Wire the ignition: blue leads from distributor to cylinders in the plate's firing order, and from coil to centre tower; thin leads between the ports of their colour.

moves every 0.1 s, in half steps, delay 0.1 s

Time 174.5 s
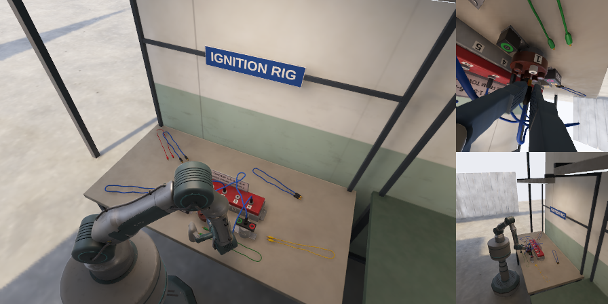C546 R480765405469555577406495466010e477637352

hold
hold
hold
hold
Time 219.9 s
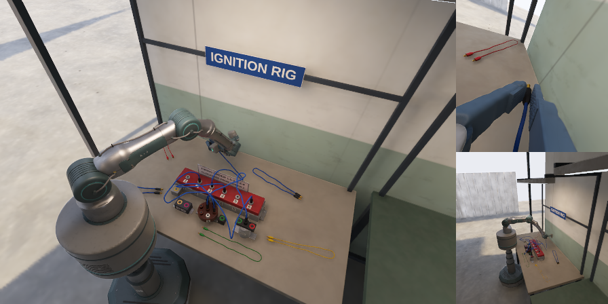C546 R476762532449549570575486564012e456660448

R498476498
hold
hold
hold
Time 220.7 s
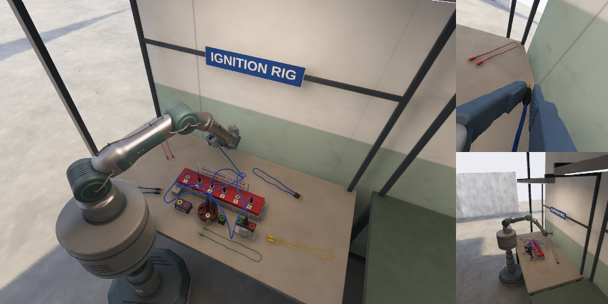C546 R476755532449552569574485566012e454654447

B461515500
B464513499
B477509499
hold
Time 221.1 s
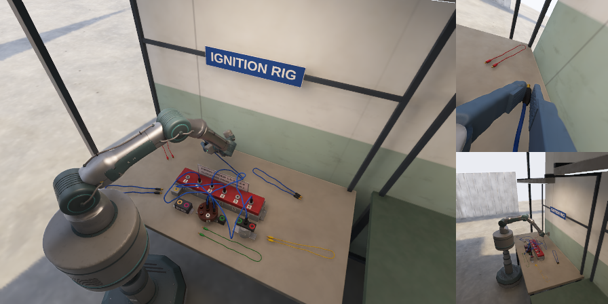C546 R469754517449551569574484566012e448653433

hold
hold
hold
hold
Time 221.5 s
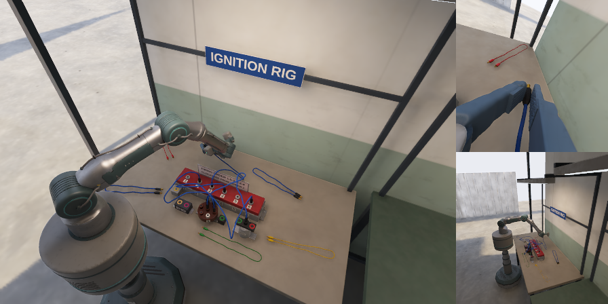C546 R469756517449552569574485566012e447655432

hold
hold
hold
hold
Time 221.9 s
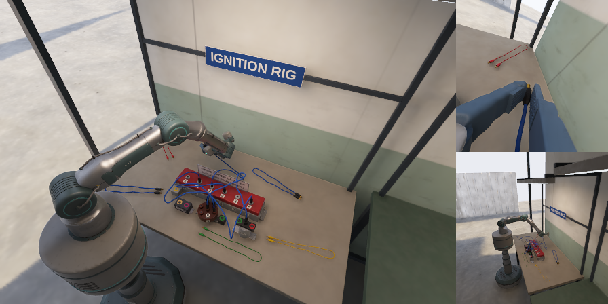C546 R469755516449552569574485566012e447654432

R497458496499498494500
R499420496496496489500
R499392496493494485500
R497390496493494485500
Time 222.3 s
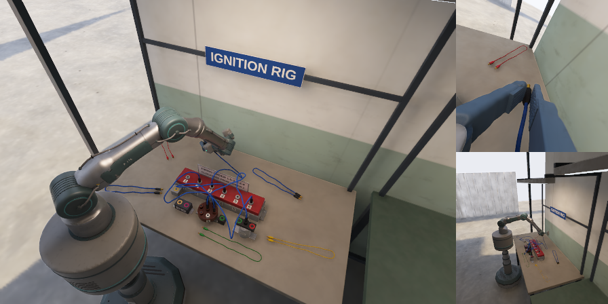C546 R469748516451554568573483567012e445647431

R501388492493494485500
R503390481493492483500
R510400455490490477500
R516412432487490472500
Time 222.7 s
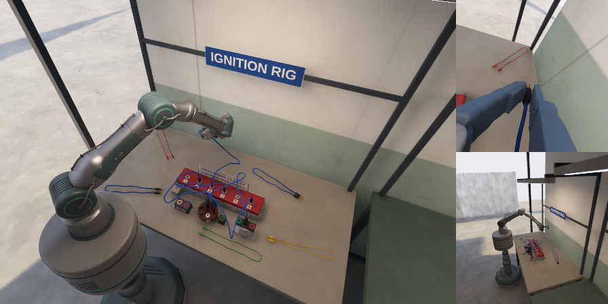C546 R469725514454563563567478571012e438628427

R520422417486490470500
R515430414486490468500
R506454409484488468500
R493484404484488466500
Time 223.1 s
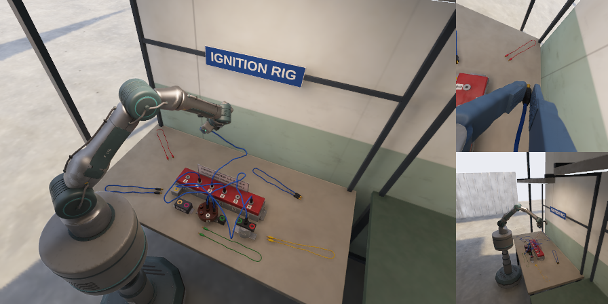C546 R473709499465576554557471577012e429611416

R478518402484490466500
R468542402484492466500
R462552403484492468500
R463554405484492468500
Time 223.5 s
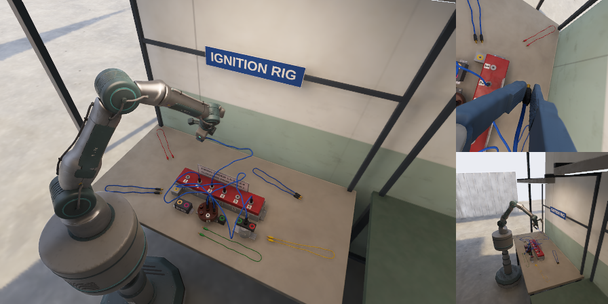C546 R470711480482588544545468583012e418599408

R463550409484492468500
R467546417484492470500
R471538430486494476500
R478530445489496482500
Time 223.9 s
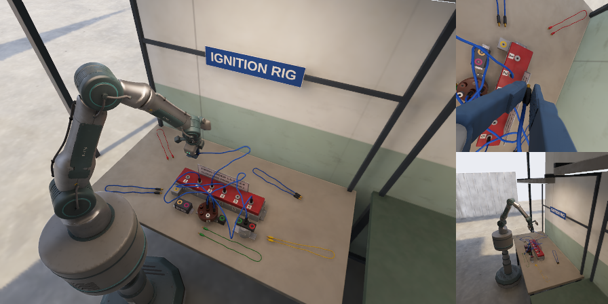C546 R463722462500594535532467589012e410592402

R486516468494498489500
R493504485
hold
hold
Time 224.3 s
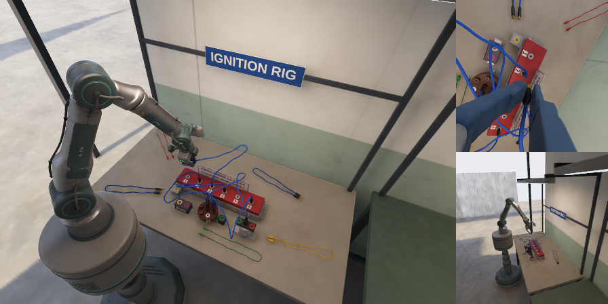C546 R460726454507595530528469591012e407591401

hold
hold
hold
hold
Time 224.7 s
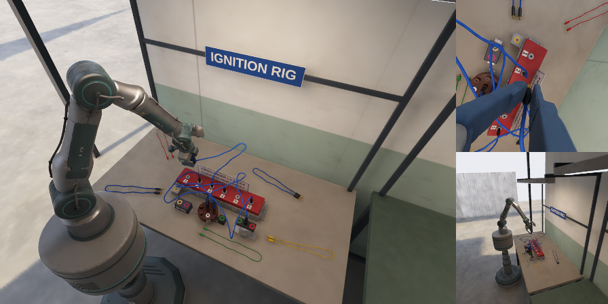C546 R460726454507595530528469591012e407591401

hold
R497498496498502498500
R494500487495508497500
R491502475491514496500
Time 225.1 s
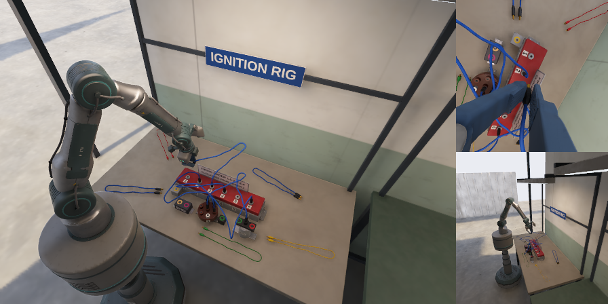C546 R460726454508595529528470591012e407591401

R487506464487520494500
R486508456482524493500
R489506461484522493500
R490504467487520494500
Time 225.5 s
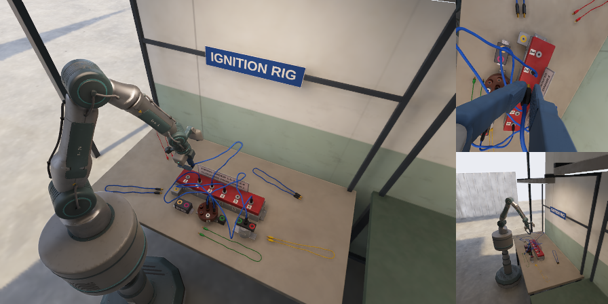C546 R459728448514597520539476589012e404589401

R491504471489516494500
R491504471489516494500
R487506464487522494500
R486508454482528493500
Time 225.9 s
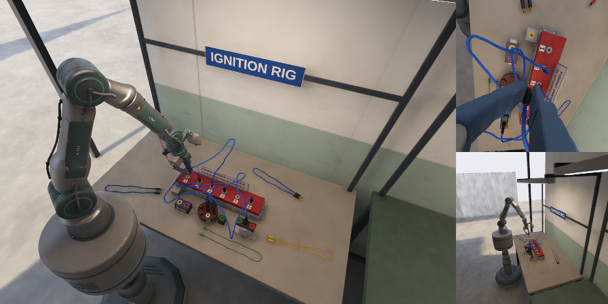C546 R457729442520598509549482585012e402589401

R485516452480530491500
R488522457478530490500
R493532471478532490500
R495540485478532490500
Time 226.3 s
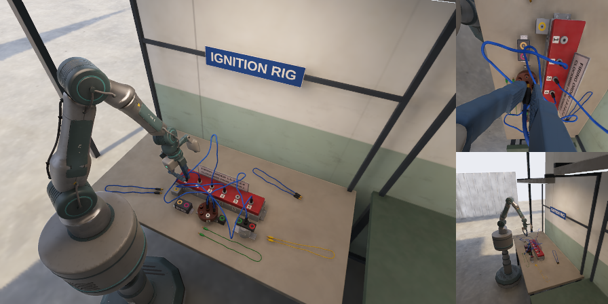C546 R454733433525596492564490576012e402590405

R498544490480530489500
R499548492482528489500
R497562492486522492500
R495578495491514496500
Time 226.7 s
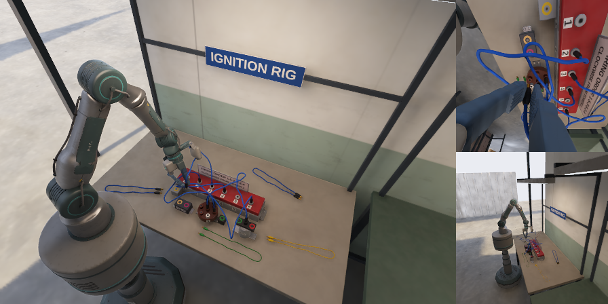C546 R455742431528592472579495561012e408598418

R497580496
R498572498
R498558498
R496546499
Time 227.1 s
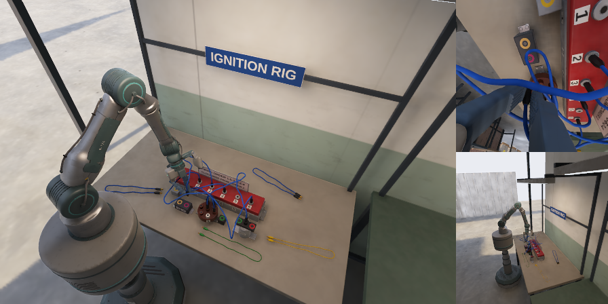C546 R454759431528590466582496556012e416611429

R496526499
hold
hold
hold
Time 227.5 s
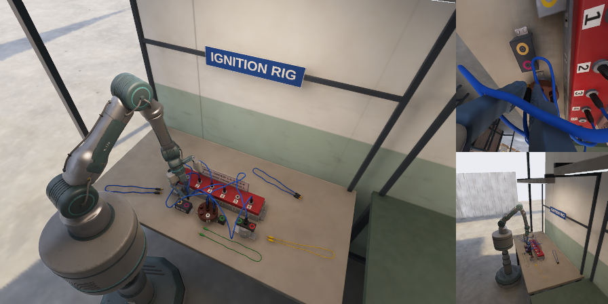C546 R454765431528590467582496557012e419616433

hold
hold
hold
hold
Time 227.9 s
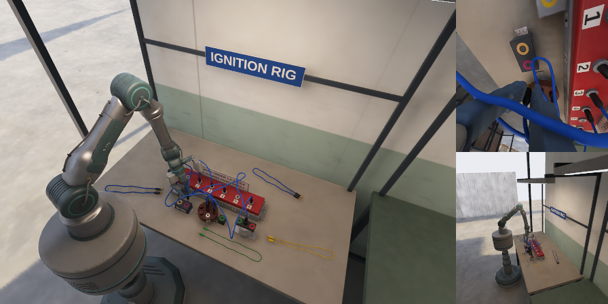C546 R454765431528590467582495557012e419616433

hold
R499496496
R508496486
R516496477500500498500
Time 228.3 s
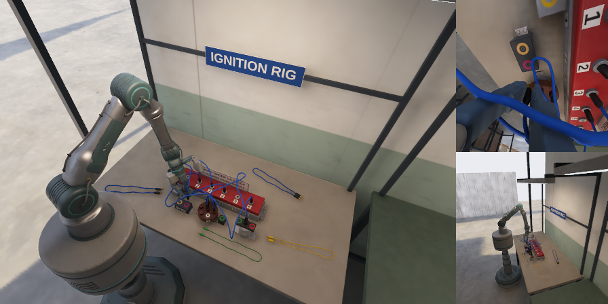C546 R454765431528590467582495557012e419616433

R521496468
R522498466
R520498466
R517500471
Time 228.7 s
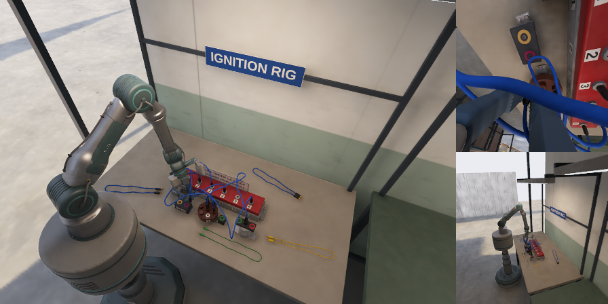C546 R458765425528590467582495557012e423615429

hold
R501498494
hold
hold
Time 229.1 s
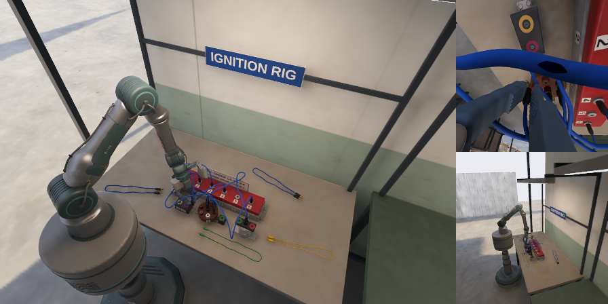C546 R461765421528590466582495557012e425615427

hold
R501498492502506500500
R504496487502512498500
R509494480502520498500
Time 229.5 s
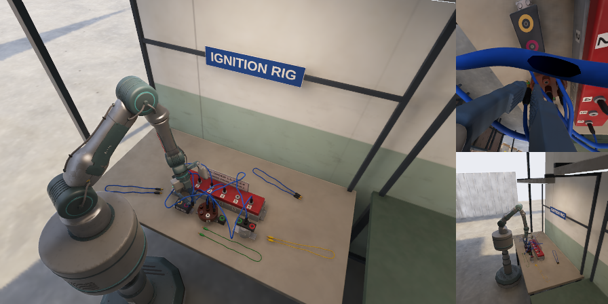C546 R461765421528590466584495554012e425615427

R510494476500524498500
R510494474500524500500
R508494474500522498500
R510492476502516498500
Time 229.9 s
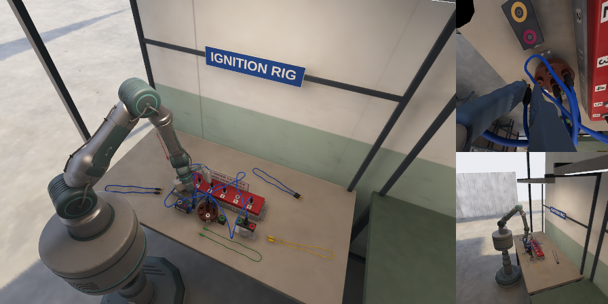C546 R464765416523590462591494540012e428616424

R510494476500510498500
R505496483500506500500
hold
R498496498
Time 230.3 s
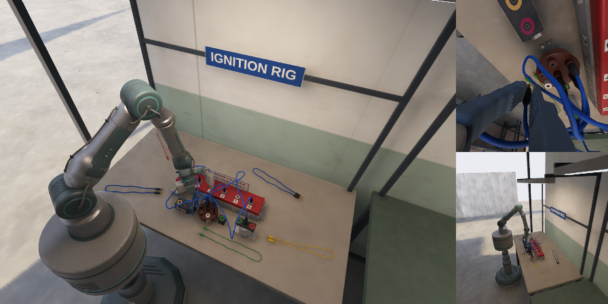C546 R465764412520590461594493534012e430615421

hold
hold
hold
hold
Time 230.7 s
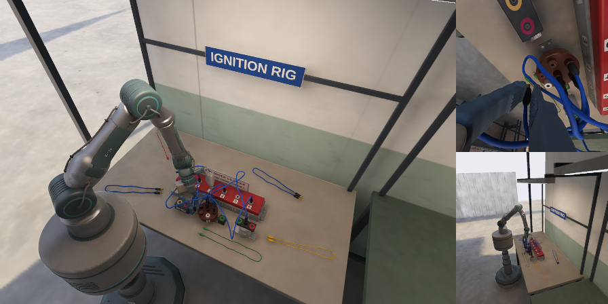C546 R465764413521590461594493534012e430615421

R498482502
R500468510
R503468528
R508480543
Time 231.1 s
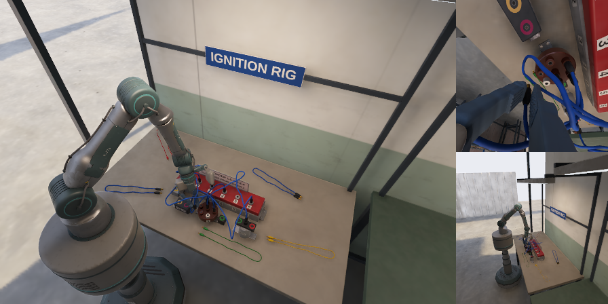C546 R466760414521590461594493534012e428613420

R513502549
R516518542
R516528530
R511526518
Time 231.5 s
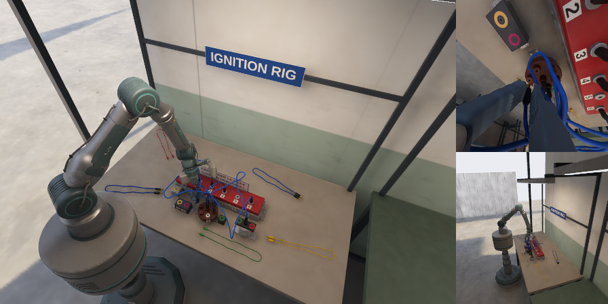C546 R469761424520590460594494534012e427615425

R506516509
R500504502
hold
hold
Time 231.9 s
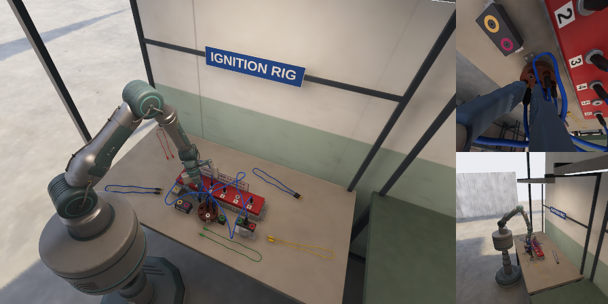C546 R470765426520590461594493534011e429619427

hold
hold
hold
hold
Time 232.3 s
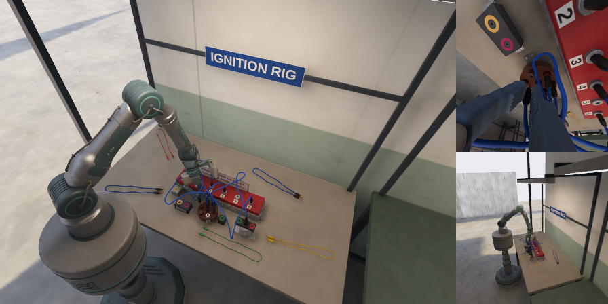C546 R470765426520590461594493534011e429619427

hold
hold
hold
hold
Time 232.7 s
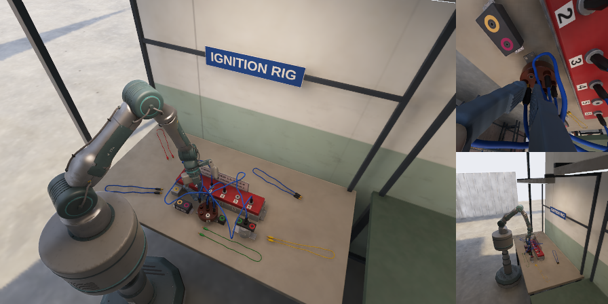C546 R470765426520590461594493534011e429619427

hold
hold
R502516500
R506532501500500502500
R504534501
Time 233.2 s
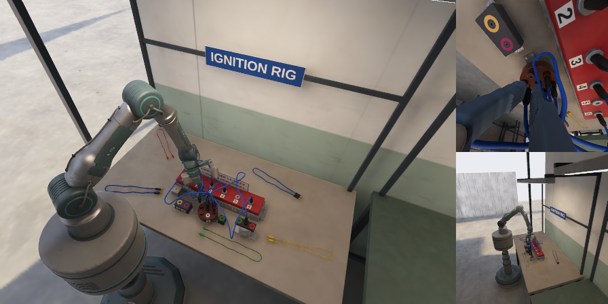C546 R470766426521590461594493534011e430620427

R500520500
R498508498
R498504498
R500502498
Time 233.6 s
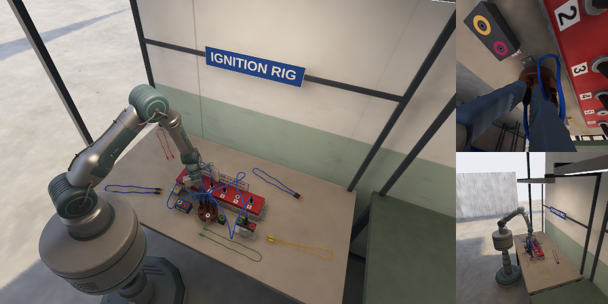C546 R471771426520590461594494534011e432625429

R500502498
R498502498
hold
R497500496
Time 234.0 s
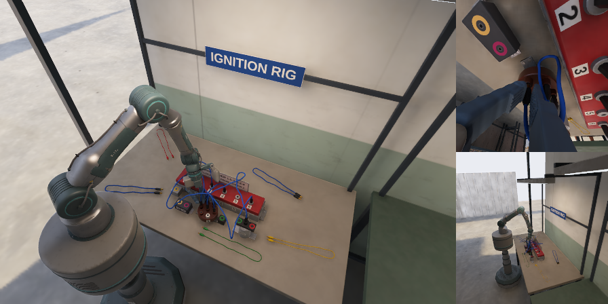C546 R471772426520590461594494534011e433625429

R497500496
hold
hold
hold
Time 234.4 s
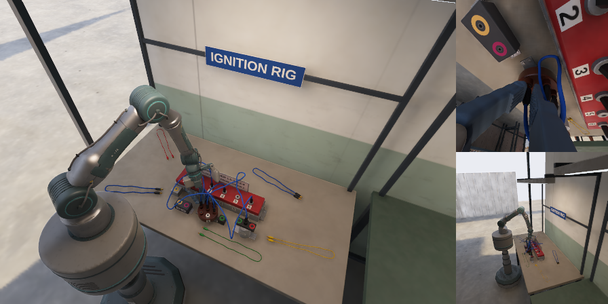C546 R471772426520590461594494534011e433626430

hold
R497506496
R499512496
R499516496
R499518496
